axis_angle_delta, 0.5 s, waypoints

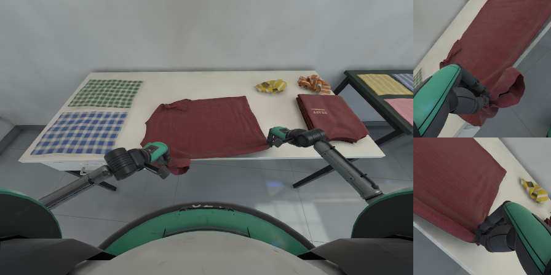R 439 -313 842, 0 0 -100, 98 22 0, 0, tips 14 42 125, 22 52 126, 3 49 125, -12 47 122, -28 49 109. L 314 166 906, 0 0 -100, -95 30 0, 0, tips 15 -44 124, 22 -55 127, 3 -50 125, -12 -47 122, -28 -49 109. Base. Head 0 54. Camera 81 0 1420, 56 0 -83, 0 -100 0

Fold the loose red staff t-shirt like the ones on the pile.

right position: 3.5 0.5 2.5; rotation: -0.13 -0.99 -0.03 0.6; thumb: 0.5 3.5 -1.9; index: -0.3 -2.2 -1.0; middle: 0.1 -0.8 -0.4; ring: 0.0 0.1 0.0; little: 0.0 0.1 0.0
left position: 5.0 0.0 5.0; rotation: 0.01 -0.01 1.00 3.3; thumb: 0.6 -3.4 -1.9; index: -0.3 2.5 -1.1; middle: 0.2 0.9 -0.4; ring: 0.0 0.0 0.0; little: 0.0 0.0 0.0
base: 0.0 0.0 0.0
head: 0.0 -0.4
